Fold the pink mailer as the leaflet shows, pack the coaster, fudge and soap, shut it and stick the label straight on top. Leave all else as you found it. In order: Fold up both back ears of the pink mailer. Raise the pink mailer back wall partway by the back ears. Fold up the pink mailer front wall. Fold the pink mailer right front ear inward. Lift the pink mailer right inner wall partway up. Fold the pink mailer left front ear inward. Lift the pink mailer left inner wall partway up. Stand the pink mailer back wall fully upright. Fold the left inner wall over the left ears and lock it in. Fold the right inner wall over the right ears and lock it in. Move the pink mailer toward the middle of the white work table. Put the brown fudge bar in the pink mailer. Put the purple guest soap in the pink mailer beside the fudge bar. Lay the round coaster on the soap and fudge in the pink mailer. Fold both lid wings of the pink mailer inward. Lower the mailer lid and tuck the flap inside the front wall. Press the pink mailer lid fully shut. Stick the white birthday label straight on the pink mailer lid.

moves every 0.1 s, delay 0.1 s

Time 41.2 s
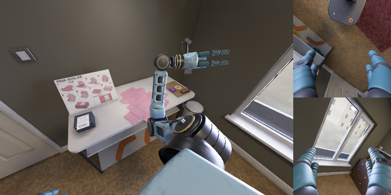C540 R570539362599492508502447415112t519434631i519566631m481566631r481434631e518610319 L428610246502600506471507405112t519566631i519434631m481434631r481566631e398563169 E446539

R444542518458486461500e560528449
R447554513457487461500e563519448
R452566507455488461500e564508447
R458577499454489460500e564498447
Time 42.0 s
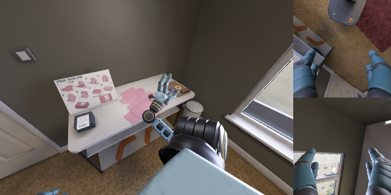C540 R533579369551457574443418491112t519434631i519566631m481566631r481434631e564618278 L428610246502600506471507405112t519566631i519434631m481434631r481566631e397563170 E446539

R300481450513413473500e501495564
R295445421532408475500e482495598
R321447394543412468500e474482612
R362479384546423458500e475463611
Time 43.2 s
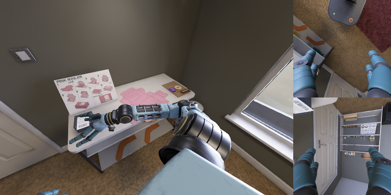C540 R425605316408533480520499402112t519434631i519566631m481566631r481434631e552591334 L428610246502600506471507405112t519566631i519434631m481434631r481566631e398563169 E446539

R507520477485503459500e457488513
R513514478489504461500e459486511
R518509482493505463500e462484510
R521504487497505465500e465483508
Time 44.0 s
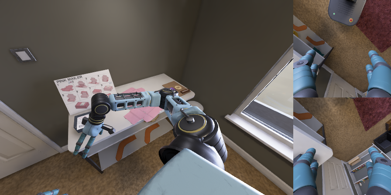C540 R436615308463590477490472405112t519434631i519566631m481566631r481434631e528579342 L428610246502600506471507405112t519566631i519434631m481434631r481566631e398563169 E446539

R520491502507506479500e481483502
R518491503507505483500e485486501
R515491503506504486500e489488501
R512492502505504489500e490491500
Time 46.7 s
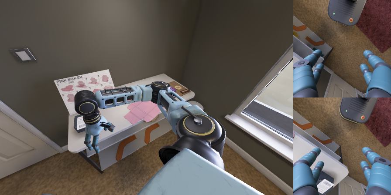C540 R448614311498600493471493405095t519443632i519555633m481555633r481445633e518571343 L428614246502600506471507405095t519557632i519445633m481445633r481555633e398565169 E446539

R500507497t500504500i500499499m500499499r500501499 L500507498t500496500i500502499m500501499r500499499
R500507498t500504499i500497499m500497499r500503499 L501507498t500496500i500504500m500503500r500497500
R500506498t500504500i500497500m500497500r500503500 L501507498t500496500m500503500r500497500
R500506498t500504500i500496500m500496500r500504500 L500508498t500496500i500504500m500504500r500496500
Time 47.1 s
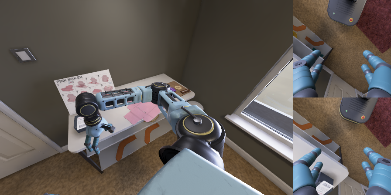C540 R448617311498600493471493405091t519447631i519555631m481555631r481445631e519572343 L428616246502600506471507405091t519553631i519446631m481445632r481555632e398566169 E446539

R500507498t500505500i500496500m500496500r500504500 L500508498t500496500i500504500m500509500r500491500
R501507498t500505500i500496500m500496500r500504500 L500508498t500496500m500504500r500496500
R501507498t500505500i500491499m500491499r500509499 L500507498t500496500i500504500m500508499r500496500
R501507498t500505499i500496500m500496500r500504500 L500507498t500496500i500504500m500503500r500497500
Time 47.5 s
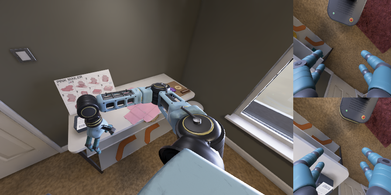C540 R448619311498600493471493405082t519453631i519551631m481551631r481449631e519573343 L428619246502600506471507405083t519548631i519450631m481451632r481549632e398567169 E446539

R500507498t500505496i500495500m500495500r500504500 L500507498t500496499i500508496m500504500
R500507498t500505494i500495495m500495495r500505495 L500507498t500496497i500504500m500505496r500496500
R500507498t500505490 L500507498t500495494i500505496r500493493
R501507498i500494491m500494491r500507491 L500508498t500495491i500506491m500505491r500495495
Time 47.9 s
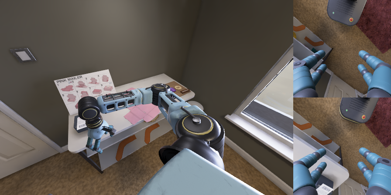C540 R448621311498600493471493405069t519459627i519544629m481544629r481456629e519573343 L428621246502600506471507405071t519543630i519456630m481457630r481546631e398568169 E446539

R501507498500499500500t500503500i500494500m500494500r500506500 L500508498t500495491m500505491r500494491
R501507498t500510499i500482497m500482497r500518497 L500508498t500495492i500505491m500505491r500495491
R500506498t500507494i500495493m500495493r500505493 L501507498t500494494i500506493m500506493r500495492
R500506498t500503493i500499492m500499492r500501492 L501507498t500493494i500507494m500506494r500494493
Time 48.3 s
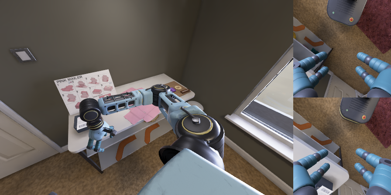C540 R448624311498600493471493404051t519466622i519533626m481533626r481467626e519574343 L428624246502600506471507405058t519536619i519462621m481463620r481538622e399569169 E446539

R500507498t500500494i500503493m500503493r500500490 L500507497t500493494i500507494m500507494r500494494
R500507498t500503495i500499494m500499494r500501494 L500508497t500495495i500506494m500506494r500493494
R500507498t500505495i500495494m500495494r500505494 L500508498t500496496i500505495m500505495r500494495
R500507498i500494494m500495494r500505495 L500507498i500504496m500504496r500495495
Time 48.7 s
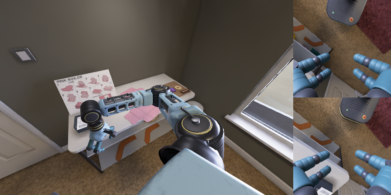C540 R448626311498600493471493404047t519470614i519533617m481533617r481469616e520575342 L428626246502600506471507405042t519528613i519470614m481471614r481531615e399570168 E446539

R501507498t500502498m500495496 L500507498t500499499i500502499m500502499r500498499
Ri500498499m500498499r500502499 L500505498t500495498i500507497m500507497r500492497
Rt500505497i500493497m500493497r500507497 Lt500499500i500501500m500501500r500499500
Rt500501500i500499499m500499499r500501499 Lt500497499i500504498m500504498r500496498
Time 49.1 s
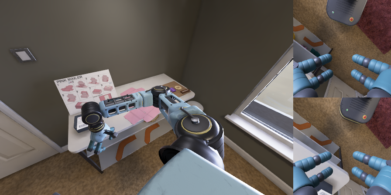C540 R448628311498600493471493404038t519473611i519528612m481528612r481473612e520576342 L428628246502600506471507405033t519525610i519475611m481475611r481525612e399571168 E446539

Rt500503499i500496498m500496498r500504498 Lt500502500i500498500m500498500r500502499
Rt500498501i500502500m500502500r500498500 Lt500502500m500498500
hold
Rm500502500 B502496498
Ri500501500 B506490495
B511482491
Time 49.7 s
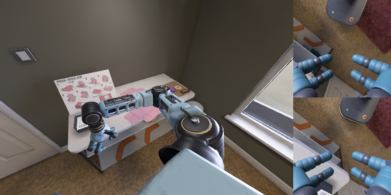C540 R448628311498600493471493404036t519474611i519526611m481526611r481475610e520576343 L428628246502600507471507405035t519526610i519474610m481474610r481526610e399571169 E446539

B515474487
B518467483
B522461480
R501500498 B525455477
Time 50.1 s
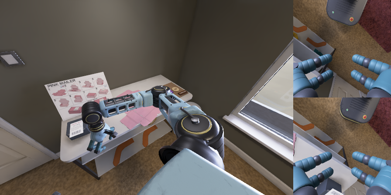C540 R448628311498600493471493404036t519474611i519526611m481527611r481474611e520576343 L428628247502600507471507405036t519526610i519474610m481474610r481526610e399571170 E446539

B528450475
B530445472
B533442470
B534439469
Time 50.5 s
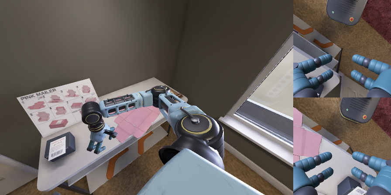C540 R448628311498600493471493404036t519474611i519526611m481527611r481474611e520576343 L428628247502600507471507405036t519526610i519474610m481474610r481526610e399571169 E446539

B535437468
B535436468
B535436468
B535437468
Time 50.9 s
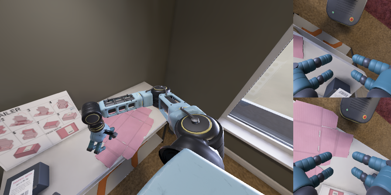C540 R448628311498600493471493404036t519474611i519526611m481527611r481474611e520576342 L428628246502600506471507405036t519526610i519474610m481474610r481526610e399571168 E446539

B534439469
B532443470
B530446472
B529450474
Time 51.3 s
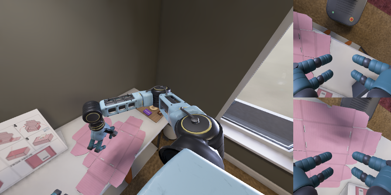C539 R447627315498600494472493404036t519474611i519526611m481527611r481474611e519576348 L427628250502600507471507405036t519526610i519474610m481474610r481526610e397571177 E446539

B526455477
B522461480
B518468484
B514475487
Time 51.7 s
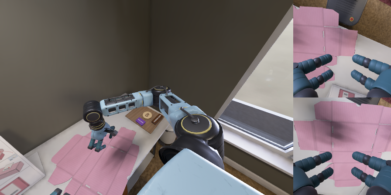C539 R447628314498600493471493404036t519474611i519526611m481527611r481474611e519576346 L427628250502600506471507404036t519526610i519474610m481474610r481526610e398571175 E446539

B510482491
B506489495
hold
hold
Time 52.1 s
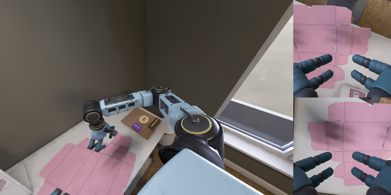C539 R447628314498600493471493404036t519474611i519526611m481527611r481474611e519576346 L427628250502600506471507405036t519526610i519474610m481474610r481526610e397571175 E446539

hold
hold
hold
hold
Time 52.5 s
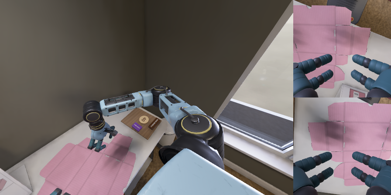C539 R447628315498600493471493404036t519474611i519526611m481527611r481474611e519576347 L427628251502600507471507405036t519526610i519474610m481474610r481526610e398571176 E446539

hold
hold
hold
E513504
